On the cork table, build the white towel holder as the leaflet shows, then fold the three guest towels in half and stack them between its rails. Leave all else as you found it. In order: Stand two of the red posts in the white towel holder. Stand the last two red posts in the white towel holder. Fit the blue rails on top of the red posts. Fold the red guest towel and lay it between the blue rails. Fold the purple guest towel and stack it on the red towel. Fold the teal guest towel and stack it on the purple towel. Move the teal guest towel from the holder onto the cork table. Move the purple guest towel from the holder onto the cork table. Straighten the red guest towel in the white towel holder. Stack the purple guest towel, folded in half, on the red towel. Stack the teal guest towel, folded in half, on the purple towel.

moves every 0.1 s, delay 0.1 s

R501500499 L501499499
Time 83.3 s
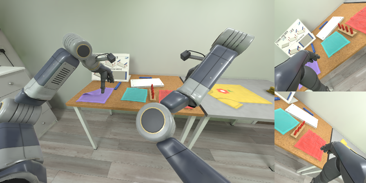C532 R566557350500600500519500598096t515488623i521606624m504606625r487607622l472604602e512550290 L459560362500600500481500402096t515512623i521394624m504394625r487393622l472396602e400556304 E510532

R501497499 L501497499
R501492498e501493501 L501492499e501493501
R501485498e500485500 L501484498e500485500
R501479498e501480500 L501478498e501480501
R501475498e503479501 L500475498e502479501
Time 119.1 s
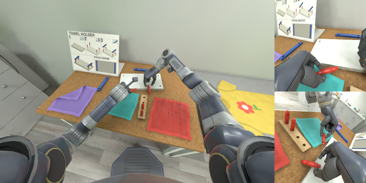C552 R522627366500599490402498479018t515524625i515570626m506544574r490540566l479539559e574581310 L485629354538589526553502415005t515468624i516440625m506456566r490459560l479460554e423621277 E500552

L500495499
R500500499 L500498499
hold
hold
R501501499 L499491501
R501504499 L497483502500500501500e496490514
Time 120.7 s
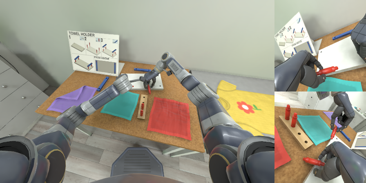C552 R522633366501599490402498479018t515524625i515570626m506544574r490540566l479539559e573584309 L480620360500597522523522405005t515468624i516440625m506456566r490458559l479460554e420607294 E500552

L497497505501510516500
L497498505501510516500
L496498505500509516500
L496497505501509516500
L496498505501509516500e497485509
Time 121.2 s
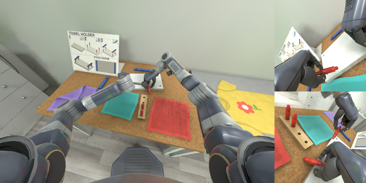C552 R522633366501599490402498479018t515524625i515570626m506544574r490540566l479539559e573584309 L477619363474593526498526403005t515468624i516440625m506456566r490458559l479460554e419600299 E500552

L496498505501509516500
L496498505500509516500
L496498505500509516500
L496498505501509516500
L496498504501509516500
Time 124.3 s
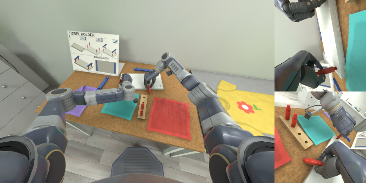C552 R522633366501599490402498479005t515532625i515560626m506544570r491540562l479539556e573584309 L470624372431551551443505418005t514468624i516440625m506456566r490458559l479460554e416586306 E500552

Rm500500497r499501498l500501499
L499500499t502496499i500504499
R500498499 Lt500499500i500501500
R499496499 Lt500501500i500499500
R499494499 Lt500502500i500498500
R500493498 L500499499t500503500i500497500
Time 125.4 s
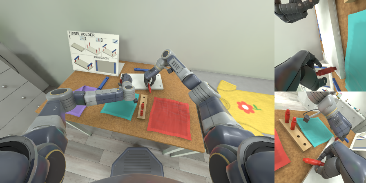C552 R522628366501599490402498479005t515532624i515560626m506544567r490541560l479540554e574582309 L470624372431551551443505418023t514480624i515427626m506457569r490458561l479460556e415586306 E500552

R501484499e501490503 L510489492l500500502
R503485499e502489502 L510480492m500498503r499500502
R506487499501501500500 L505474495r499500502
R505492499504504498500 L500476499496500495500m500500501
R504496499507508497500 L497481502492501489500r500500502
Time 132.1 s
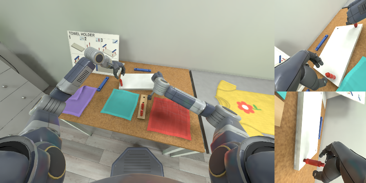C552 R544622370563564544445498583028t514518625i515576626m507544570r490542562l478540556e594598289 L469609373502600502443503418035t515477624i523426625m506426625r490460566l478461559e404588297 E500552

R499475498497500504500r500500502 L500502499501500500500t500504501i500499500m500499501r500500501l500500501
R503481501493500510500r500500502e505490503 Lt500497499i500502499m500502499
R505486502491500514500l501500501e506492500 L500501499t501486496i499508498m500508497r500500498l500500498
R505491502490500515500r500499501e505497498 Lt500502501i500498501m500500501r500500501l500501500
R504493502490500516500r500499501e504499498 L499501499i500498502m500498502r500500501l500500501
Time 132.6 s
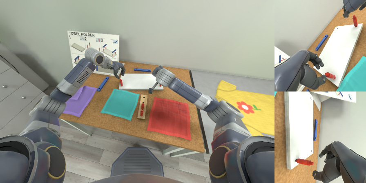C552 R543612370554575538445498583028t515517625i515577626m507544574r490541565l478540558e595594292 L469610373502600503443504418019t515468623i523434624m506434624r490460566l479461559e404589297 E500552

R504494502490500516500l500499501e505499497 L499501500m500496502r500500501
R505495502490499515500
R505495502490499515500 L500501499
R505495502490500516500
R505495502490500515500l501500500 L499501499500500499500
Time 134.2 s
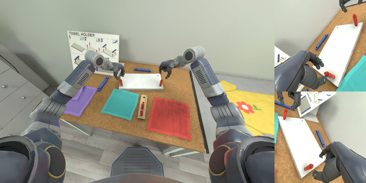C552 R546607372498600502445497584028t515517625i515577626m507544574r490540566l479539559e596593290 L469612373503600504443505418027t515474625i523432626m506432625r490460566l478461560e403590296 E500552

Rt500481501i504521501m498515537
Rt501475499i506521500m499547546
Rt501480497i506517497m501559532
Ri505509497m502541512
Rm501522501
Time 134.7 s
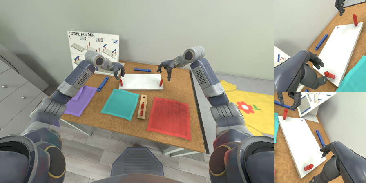C552 R546608372498600502445497584092t515491624i522601626m506593625r490540566l479539559e596593290 L469612373503600504443505418027t515474625i523432626m506432625r490460566l478461560e403590296 E500552

hold
hold
hold
R500500499t500512502i500495500m500493500 L499505499t500494500i500507500m500505500
R500501499t500518502i500490500m500488500 L499511498
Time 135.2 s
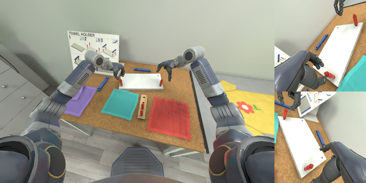C552 R546608372498600502445497584096t515488623i523602626m506606625r490540566l479539559e596593290 L469613373503600504443505418027t515474625i523432626m506432625r490460566l478461560e403590296 E500552

R500502499m500488500 L500513498t500494500i500508499m500505500
Rt500511500m500488500 L500511499t500495500i500507499m500506500
R500501498t500511500i501493499m500488500 L500507499t500495500m500505500
Rt500513500i500490500m500488500 Lt500495500m500506500
R499501499t500511500i500489500m500488500 Lt500495499i500502500m500503499l501500499
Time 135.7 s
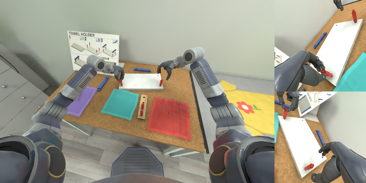C552 R546609372498600502445497584061t515511625i524588626m506586625r490540566l479539559e596594290 L468618373503600504443505418008t515465625i523443625m506441626r490460566l478461560e404594294 E500552

R499501499t500509500i500489500m500488500 L500499499t501488495i499506498m500505497r500500497l501500498
R500501499t500508500i500489500m500488500 Lt501487495i499507498m500505497l501500497
R500501499t500502500i500489500m500495500 Lt501487495i499508497m499508496r500500497
Rt500504500i500494500m500496500 Lt501488496r500500497l501500497
R500501498501500500500t500504499i500498499m500498499 Lr500500497
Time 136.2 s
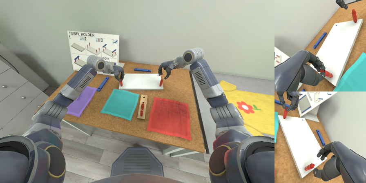C552 R546609372498600502445497584033t515523625i524570626m506570625r490540566l479539559e596594290 L468618373503600504443505418003t515462624i524446625m506442625r490460563l479461557e404594294 E500552

Rt501513497i500496499m500493498r500500498l500500498 Li498505498r500500497l500500498
Rt500501500i500499500m500499500r500500501l500500501 Lr500500497l500500498
Rr500500501l500500501
Rl500500501 Lr500499498l500499498
R499501499t500503500i500496500m500497500
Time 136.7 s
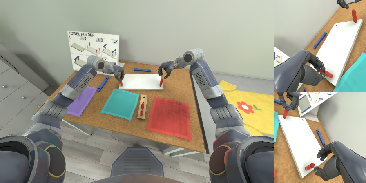C552 R546610371498600503445496584026t515527624i524568625m506567625r490540566l479539560e596595289 L468618373503600504443505418003t515462624i523446625m505442625r490460559l479460554e404594294 E500552

R499508499t500505500i500495500m500495500 L500500497502500501500
R499516499t500506500i500495500 L500500495505500501500t502489497r499499499l500499498
R500519499t500504500i500495500m500496500e499508495 L500501495505500501500
R500517499t500504500i500495500m500495500e500506495 L500504497503500501500
R500510499t500504500i500495500 L500508498502500500500r500499499
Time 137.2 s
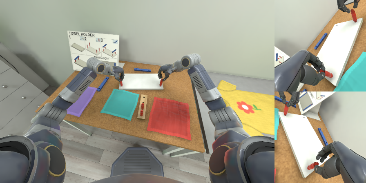C552 R545616372499600503445497584014t516533625i524561625m506562625r490540566l479539560e595598288 L468618372501599510443509418003t515462624i523446625m505442625r490459557l478459551e403596292 E500552

Rt499505500i500495500m500495500 L500512498t502489496
Rt500504498i500497499m500498499r500500499 L500514499r500499499
Rt501514495i499493497m500493497r500500497l500500498 L499516499i499506498m500509496r500499499
Rt502520492i498491496m500490495l501500497 L499519499t502488496m501508497
Rt502520492m500489495r500500497 L498520499498500501500t502486495i498508497m500510496e500504497
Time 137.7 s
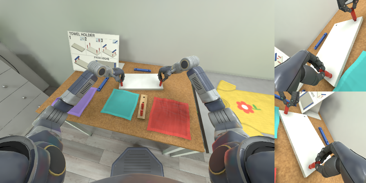C552 R545618372498600503445496584004t516538624i524555624m506558625r490540564l478539559e595599287 L469622373502599513443512419002t514460623i524446625m505441626r490458556l478459551e403598290 E500552

Rt501517494i498493498m499490495r500500497l501501497
Rt501516494i499494498r500500497 L499518499
Rt501515494r500500497l500500498 Lt503486495
Rt502513495i499495498r500500497l500500498
Rt501512495i499496498m500490495l500500498
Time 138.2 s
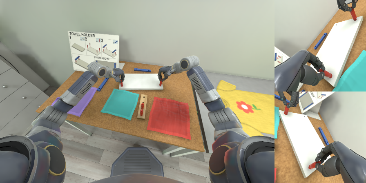C551 R545618373498600504445496584002t515539623i524554624m505559626r490540560l479540555e595599288 L469622373502599513443512419002t514460623i523446625m505441626r490457556l478459551e403598291 E500552

Rt501511496r500501497l500501498 L499516499
Ri499497499l500501498 L499510499
Rt501512496i499496499 L499503499
Rt501513495r499501499l500501499 L499502499
Rt502514495i499495498m500490495l500501499
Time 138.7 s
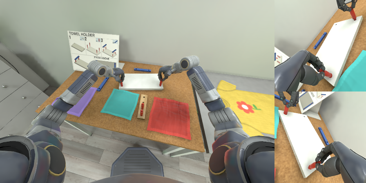C552 R545618372498600503445496584003t515539623i524555625m505559625r490541557l478541552e595599287 L469621372502599512443510418002t514460623i523446625m505441626r490457556l478459551e403598291 E500552

Rt502515494i498494497m500489494r500501499
Rt501511496i499496498m500490495r500502499 Lt503487495i499507497m501509495
Lt502491497i499505498m500507497
R501499498502500502500t501512496 L500501498t500497499i499502499m500503499
R502499496504500503500 L500498498t499501500i499499500m499499500
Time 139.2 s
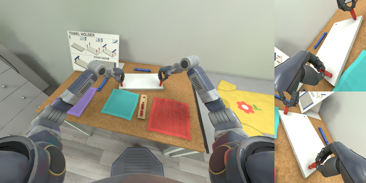C552 R545618372498600504445496584003t515539623i524555624m505559625r490543556l478542551e596599287 L469621372501599511443510418002t514460623i524445625m506441626r490457556l478459551e403597290 E500552

R502501496504500502500 L501490497t500502500i500498500m500498500
R500504497503500501500 L504481494t500503500i500497500m500497500
R500508497t501514495i498495498m500488494 L513481482499501500500t500504500i500496500m500496500
R500512498t502516494i498494498m500487494 L524487470t501510500i500489500m500492499r500500503l500500503
R501515499t502517493i498492497m500486493 L532494462498502500500t501510501m501494499r500501504l500501503e504502502
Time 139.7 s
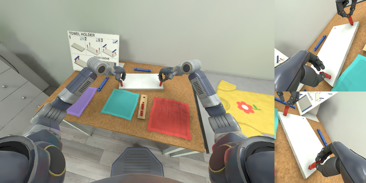C552 R546619371495599510446489583002t515540623i523555624m505559626r490543556l478542551e596603282 L473615367501599510443509419011t514464623i523441625m505436626r490457556l478459551e403596292 E500552

R501517499t502518492i498491496m500485492 L534499459498503500500t501508501r500502507l501502506e506503503
R500519498t502517493 L534501458498502500500r500501504l500501504e508505504
R500520498t503519492i498490496m500487494 L535501458498502500500r500499504l500500503e512505506
R500517498t503521491i498488496m500486494 L535500459498502500500t500501500r500500502l500500502e515504508
R500517499t503521490m500486493 L534501459497502500500r500500502e517503510
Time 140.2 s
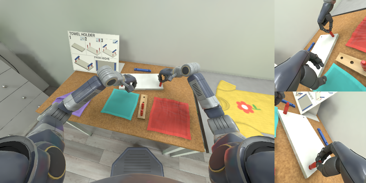C551 R546622372495599511446487583000t515543622i524555624m505559625r490543556l478542551e595605282 L491614344502600507439507421027t515474624i523432625m506431625r490458563l478460557e407598294 E500552

R500517499 L533501461497502499500e519502512
Rt503519492i497490496m500486494 L531501464498502499500r500501501l501500501
Rt503517492i497491496m500486494 L525500472498502500500r500501501
R499516499t502516493m500487494 L517500481
R499509499t502515494i497492497m500487495 L508500490r500500501l500500501
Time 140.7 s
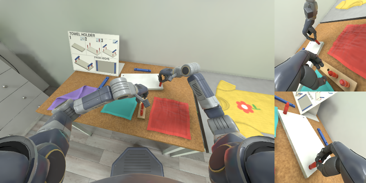C551 R546622372494599512446487583000t515543622i524555625m505560625r490543556l478542551e595605282 L507614325503600504437505423027t515474624i523432625m506431625r490460565l479461559e417599300 E500552

R500503499
R500501499
Rt502514494m500488494
R499502497t502513495i498492497m500489495
Rt501511496i498493497
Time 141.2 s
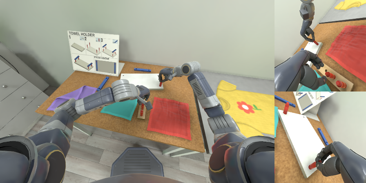C552 R546621371495599510446489583000t516543622i524556625m505560626r490543556l478542551e595604281 L508614323503600503437504423027t515474624i523432625m506431625r490459566l479461560e419599300 E500552

Rt501508497i499495498m501492497 L500501499t500497500i500503500m500505500
R499501498t500503499i499498499m500497499 L500508499t500496500i500504500
R499498498t500499500i500501500m500501500 L500514498t500496500m500505499
R499491498t500498500i500502500m500502500 L500516498t500496500i500504500m500506499
R500483495t500497500i500503500m500503500 L499515498t500497500i500504500m500505500
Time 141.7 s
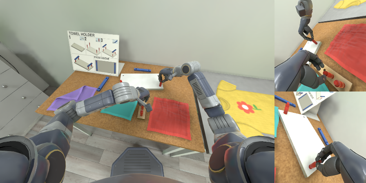C552 R546621371495599509446490583003t516541623i524557625m505562627r490543556l478542551e595604282 L508618322503600503437504423019t515470624i523436625m506437625r490459566l479461560e418601298 E500552

R503481483t500496500i500504500m500504500 L499508499t500497500i500504500
R507484470499500499500t500488501i500510500m500507499r500498504l500498504e511500487 Lt500496500i500504500m500504500
R509490460498500499500t500488501m501504499r500499503l500499503e512504479 Li500504500
R510495455497500499500t500490501r500498506l501498506 L500500499t500496500i500504500
R509498455497500499500l501500503 Lt500499500i501500500
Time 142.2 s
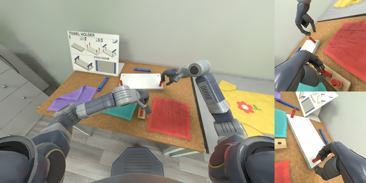C552 R549613357496600508446491583023t515529624i524567625m505568626r490542559l478541554e599604277 L508622322503600503437504423007t515465624i523442625m506443625r490459566l479461560e418603296 E500552

R508498459497500499500r500500504l500500503 L499500499t500495498i500501499m500503499r500500499l500500499
R506499468r500500502l500500502 Lt501491497i499503499m500505498r500500497l500500497
R504499478498499499500t500499500r500500502 L499499499t501494498i499503499m500503499l501500497
R502500488r500500502 L500493499t500495499m500503499r500500497
R501500496r500500502l501500501 L500487499r500500497l501499498
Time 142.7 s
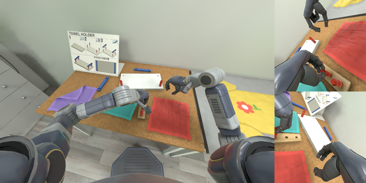C552 R553613340498600504445495583027t515526624i524568625m506568626r490541564l478540558e601609265 L508621322503600503437504423004t516463623i523444625m506445625r490460563l479461557e418603296 E500552

Rr500499501 L500485499l500500498e501490509
Rr500499501 L499486499t500494498r500500497l500500498
Rl500499501 L499491499r500500497l500500498
L500497499500501500500
Lm500504498r500499498l500499498
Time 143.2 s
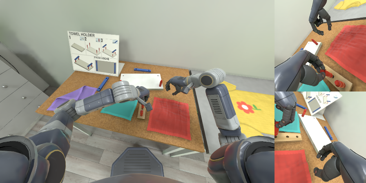C552 R553613339498600504445496583027t515526624i524568625m506568626r490540566l479539560e601610264 L508615322503600503437504423004t515463624i523444625m506445625r490460559l479460554e419600300 E500552

hold
R498499498 L499498499t500493498i499504499
R491500494 L499490499t500488496i499506498m499507497r499499499l500499499
R481500488e497503501 L498483502t500486495i499507498
R469501481e495504503 L491483515500499500500i499506498r500499499
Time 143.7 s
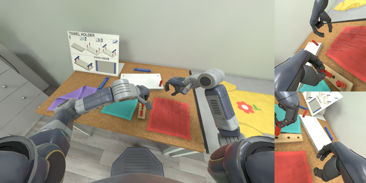C552 R550613338498600504445496583027t515526624i524568625m506568626r490540566l479539560e600610264 L508612322503600503436504423002t515462624i523444625m506446624r490458557l478459552e419599300 E500552

R461501476 L484488529t501488496r500499499l500500499
R456501473 L479494539500499500500t501490497m500505498
R454501472 L478499543500499500500t500490497m500504498
R454501471 L477501544500498499500t500489496m500505498r500499499e488495496
R455501471 L477501544t500488496i498508498e489493498
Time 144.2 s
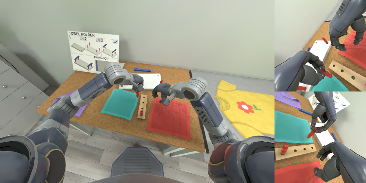C552 R528614325498600504445496583027t515526624i524568625m506568626r490540566l479539560e595613268 L499608341503600503438504422001t515461624i524444625m506447624r490457556l478458551e415595301 E500552

R456501473 L477500544501499500500
R459501475 L478501544501498500500t500489496i499507497
R468501480 L478501545t500492497i499505497m500504498
R479501485e487497514 L478501544501499500500t500494498i499504498m500503499
R490500492e495498507 L478501544501498500500t500495498m500502499
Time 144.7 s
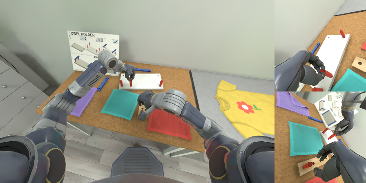C552 R508614312498600504445496583028t515526624i524568625m506568626r490540566l479539560e584613281 L487609366503600503440504420001t515462624i524444625m506447625r490457556l478458551e412591301 E500552

Re499499502 L478500544t500492498i499505499m500503499
R500500499 L478500543
L479500543501498500500t500491497i499506498m499504498
L479501542t500492497i499505498
L481501538t500495499i499504499m500503499
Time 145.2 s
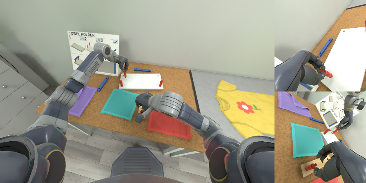C552 R506615311498600504445496583028t515526624i524568625m506568626r490540566l479539560e583613283 L475610391503600503442504419001t515462624i524444625m506446625r490457556l478458551e416585307 E500552

L485500529500499500500t500496499i499503499m500502499r500501501l501500501
L490499519r500501502l501500502
L495499509t500497499m500501500r500501502l501501502
Lt500498499i499502499r500501502l500501502
L500499499r500501503l500501502
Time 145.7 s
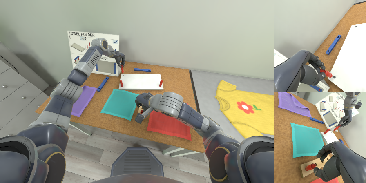C552 R506615311498600504445496583028t515526624i524568625m506568626r490540566l479539560e583613282 L469610403503600503443504418003t515463624i524445625m506446625r490458558l479459553e423578311 E500552

L500500499501499501500t500498500i499501500m501500500r500501503l500501503
Lt500497500r500501503e499497501
L500499498500500500500t501496499i500503499m500501499r500500501
Li500503499
Lt500498499
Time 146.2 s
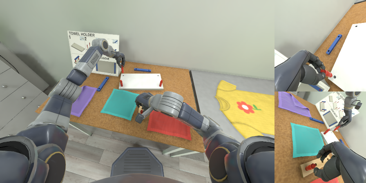C552 R506614311498600504445496583028t515526624i524568625m506568626r490540566l479539560e583613283 L469610403502600504443504418003t515463625i524444625m506446625r490459562l478460556e422578311 E500552

Li499502499m500501500
Lm500500501r500500501l501500501
R500503499t500504500i500495500m500494499
R501510498
R501514498i500495500m500494500 Lm500500499
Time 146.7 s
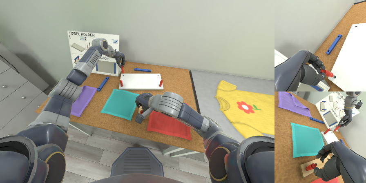C552 R506616311498600504445496583023t515527624i524566625m506565625r490540566l479539560e583613282 L469610403502600503443504418004t515463624i524444625m506446626r490459562l479460556e422578311 E500552

R500515498t500503500i500495500m501496500
R500511498t500503500i500495500m501496500 Lt501498500r500501501
R500505499i500495500m500495500 Lt501496499m500501500
Rt500503500i500496500m500496500 Lt501495499r500500499
Rt500503500 Li499503499l500500499
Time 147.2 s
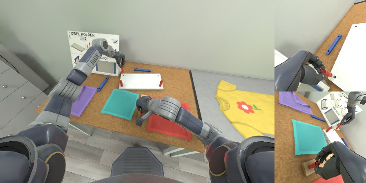C552 R506621311498600504445496583011t516532624i524558625m506558625r490540566l479539560e584617275 L469610403502600503443504418003t515463624i524444625m506446625r490460563l479460557e422578311 E500552

Rt499504500
Rt499504500 Lt500497499
Rt499500500i500499500 Lt500498499i500502499
Rt500503499i499497499m500497499r500500499l500500499 Li500502500l500500501
R500496499t501505499i499496499m499496499r500500497l501500497 Lt500499500r500500501
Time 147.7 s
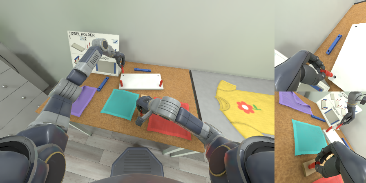C552 R506621311498600504445496583006t515535624i524556625m507556625r490540566l479539560e584617275 L469610403502600503443504418004t515463624i524444625m506446625r490459562l479460556e422578311 E500552

R500490499t501504499i499498499m499497499 Lt501497499i499503499
R500486499t501505498i500498499r500500497l501501497
R500485499t500506498i499497499m500498499r500500497l501500497 Lt501498499i499502499
R500488499r500500497l500500498
Ri499496499m500497499r500500497l500500498 Lt500496499
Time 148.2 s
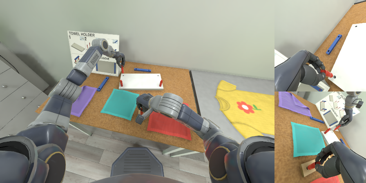C552 R506615311498600504445496583003t515536624i523555625m506555625r490540561l479539555e583614280 L469610403502600503443504418004t515464624i524444625m506446625r490459563l479460557e422578311 E500552

Rr500500497l500501498 Lt500495499i500503499r500500499l500500499
Rr500501498 Lt500494499m500501499r500500498
Ll500499498
R501495499t500508498r500501499l500501499 Lt500496499i499503499
R501486500m500497498r499501498
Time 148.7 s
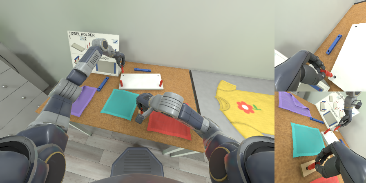C552 R506615311498600504445496583003t515536624i523554625m506554625r490541558l479540553e582614282 L469610403502600503443504418003t515463624i524444625m506446625r490459561l478460555e422578311 E500552

R504482509i499495498m500496498l500501498 Lt501497499l501500500
R510485523t500507498r500501499e508487509 Lt501498499i499502499m500501500
R516492535e514490502 Lr500500501l501501501
R519497542i499497499r500502499e514494497 Ll500501502
R520500544e511495497 L501499499t500496499i499503499l500500501
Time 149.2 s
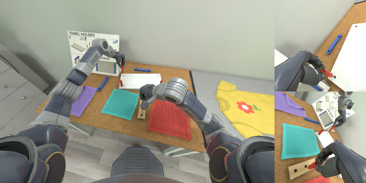C552 R511608322498600503445496583002t515537624i524554625m506554625r490542557l478541551e585608286 L469610403502600503443504418004t515463624i524444625m506446625r491459561l479460555e422578311 E500552

R520500544e509494499 Lt500495499m500501499
R519501545t500509497i499495498e507493502 Lt500494498i499504499r499499498l500499498
R519500545e506491505
R520501544t500508497e504490507 Lt501495499
R520500544e502489509 Lm500502499r500500499
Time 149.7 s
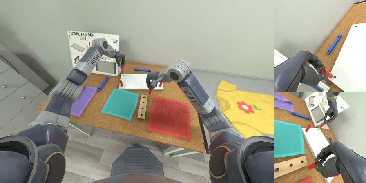C552 R522609347498600503445496583002t514537624i523554625m506555625r490543556l478541551e589604287 L469610403502600504443504418003t515463624i523444625m506446625r490459560l478459554e422578311 E500552

R519500544e500488511
R519500544t500510497m500495498e499487512
R519500545t501511496i499494498m500494497e497485514 Lt500496499i500503499m500501500
R519500545t501512496e496483516
R519501544e493482517 Lt500497499r500500501
